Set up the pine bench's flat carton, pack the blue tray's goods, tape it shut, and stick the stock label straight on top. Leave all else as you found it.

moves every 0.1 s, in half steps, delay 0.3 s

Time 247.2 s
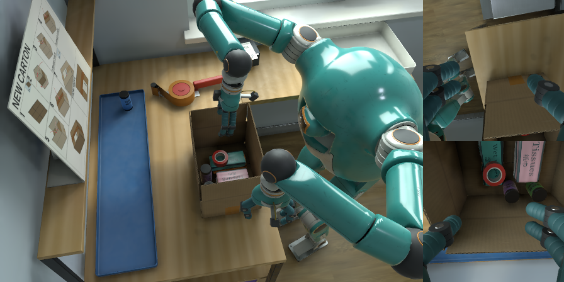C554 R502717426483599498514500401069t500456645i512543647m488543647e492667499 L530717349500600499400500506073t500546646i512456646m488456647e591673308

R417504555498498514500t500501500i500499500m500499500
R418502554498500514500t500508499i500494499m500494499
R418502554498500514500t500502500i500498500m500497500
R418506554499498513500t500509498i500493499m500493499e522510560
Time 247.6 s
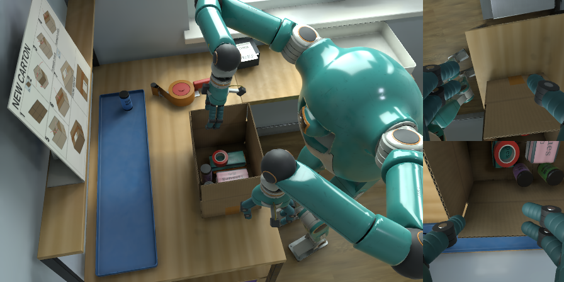C554 R490718434477597497515500401060t500461645i512538647m488538647e493669507 L530717349500600499400500506073t500546646i512456646m488456647e591673308

R419510556498498510500t500499500i500500501m500500501e525510559
R423514560498500510500e526510555
R428522565t500496501e526512551
R432526566500498504500i500501500m500501500e525512543
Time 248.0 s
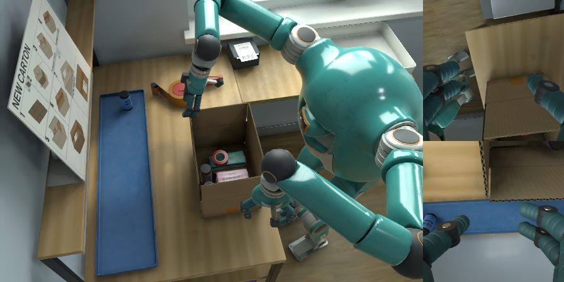C554 R470719447467594495516500401049t500467644i512533646m488533646e499673524 L530717349500600499400500506073t500546646i512456646m488456647e591673308

R434530567
R436534568
R437536569500498500500
R436534568
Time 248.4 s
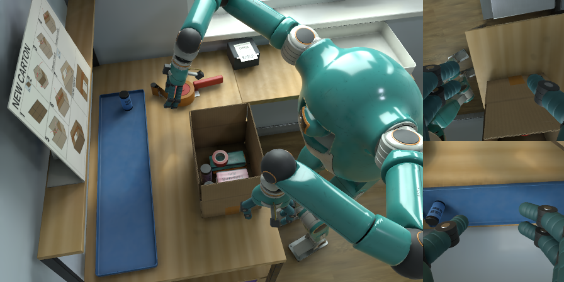C554 R454724462464593494516500401054t500464645i512535647m488535647e504675534 L530717349500600499400500506073t500546646i512456646m488456647e591673308

R436534568
R436534568
R438534567500498500500
R437534569
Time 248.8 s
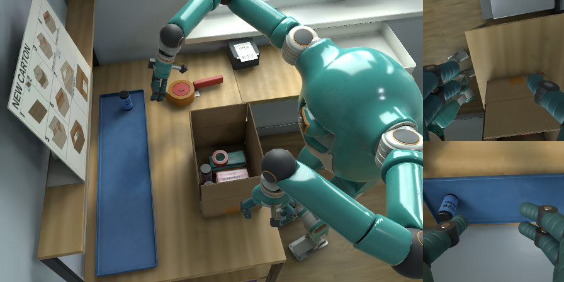C554 R442731475464593494517500402055t500464645i512535647m488535647e507677538 L530717349500600499400500506073t500546646i512456646m488456647e591673308

R436534568e498508499
R436534568499498502500
R436532568
R451526553
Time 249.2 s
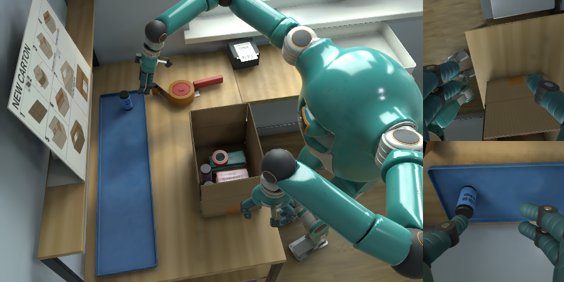C554 R426740492465593494518500402055t500464645i512535647m488535647e507681540 L530717349500600499400500506073t500546646i512456646m488456647e591673308

R476512525
hold
hold
hold
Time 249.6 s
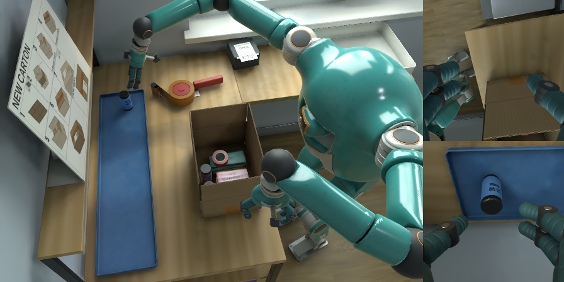C554 R416745503465593493519500402055t500464645i512535647m488535647e505684538 L530717349500600499400500506073t500546646i512456646m488456647e591673308

R484534497500514500500
R468566493500526500500
R465578491500526500500
R466570492502522501500
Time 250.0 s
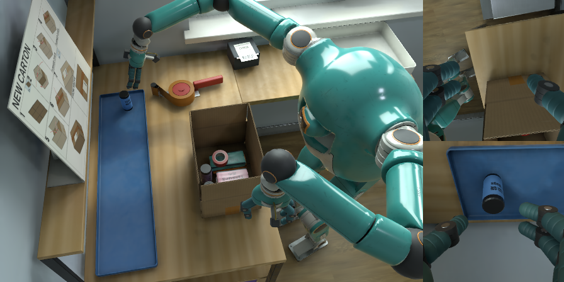C554 R416745503464593493518500402055t500464645i512535647m488535647e505684538 L530717349500600499400500506073t500546646i512456646m488456647e591673308

R476560496502514501500e476528465
R481548498e486522477
R488526502e494514489
Re499506497
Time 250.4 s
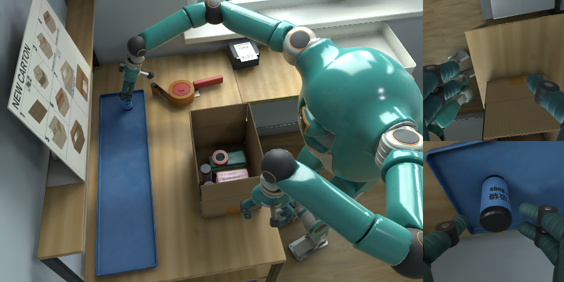C554 R408763501464593501499500400055t500464645i512535647m488535647e497693528 L530717349500600499400500506073t500546646i512456646m488456647e591673308

R500498500
hold
hold
hold
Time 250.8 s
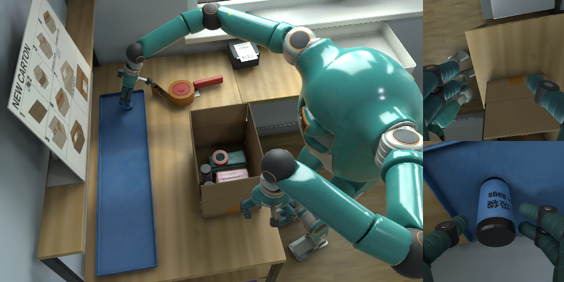C554 R407767501464593501499500400055t500464645i512535647m488535647e496695527 L530717349500600499400500506073t500546646i512456646m488456647e591673308

Rt500508500i500491500m500491500
Rt500512500i500488500m500488500
Rt500512500i500488500m500488500
Rt500503499i500497499m500497499
Rt500502500i500497500m500497500
Rt500503499i500497499m500497499
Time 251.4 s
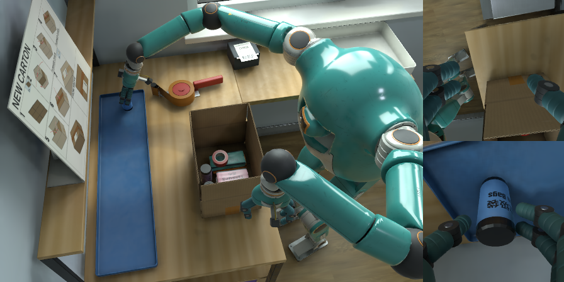C554 R407767501464593501499500400043t500469645i512529647m488529647e496694527 L530717349500600499400500506073t500546646i512456646m488456647e591673308

Rt500507499i500495499m500494499
Rt500509498i500493498m500493498
Rt500508498
Rt500507498i500494499m500494499
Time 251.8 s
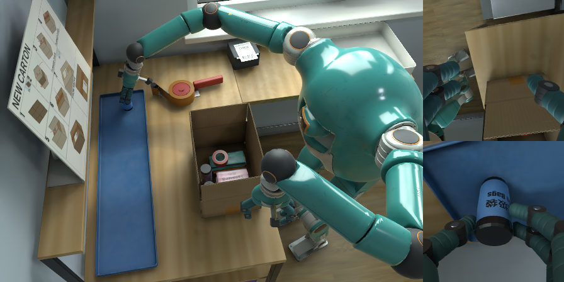C554 R407767501464593501499500400032t500475645i512524647m488524647e496694527 L530717349500600499400500506073t500546646i512456646m488456647e591673308

Rt500504499i500496500m500496500
Rt500502500i500498500m500498500
Rt500501500i500499500
Rt500500501m500499500
